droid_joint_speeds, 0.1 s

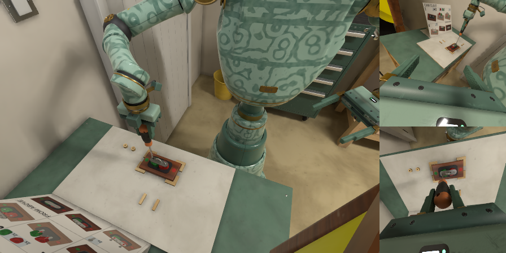R joints 19 67 -27 115 104 -114 81, 350 -390 224, -2 -1 -100, 17 99 -1, 33. L joints -19 46 -2 138 101 -58 152, 302 144 306, 34 -86 -39, -92 -38 5, 110. Torso joints 456. Base. Camera 725 -185 709, -65 -11 -75, -15 99 -1

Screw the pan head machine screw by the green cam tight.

[-0.01, 0.05, -0.03, 0.02, -0.05, 0.10, 2.15, 0.78, -0.01, 0.00, 0.01, 0.00, 0.01, 0.00, -0.02, 0.00, 0.002, 0.000, 0.000, 0.00]
